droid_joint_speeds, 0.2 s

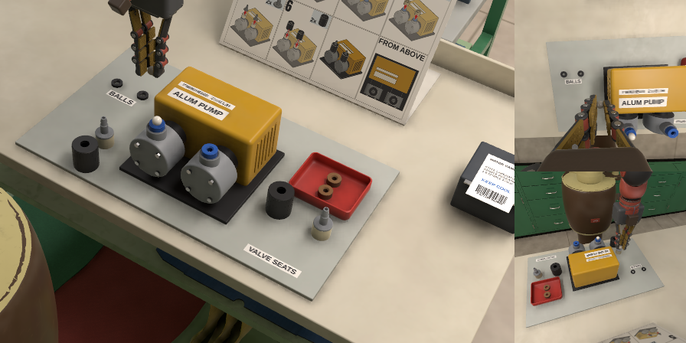R joints -2 12 36 94 1 38 -1, 566 24 962, 1 0 -100, 5 -100 0, 13. Torso joints 270. Camera -322 -680 1880, 61 33 -72, 55 -83 9

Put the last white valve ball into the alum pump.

[0.43, -0.25, 0.04, 0.26, 0.00, -0.05, -0.43, 0.94, 0.000]
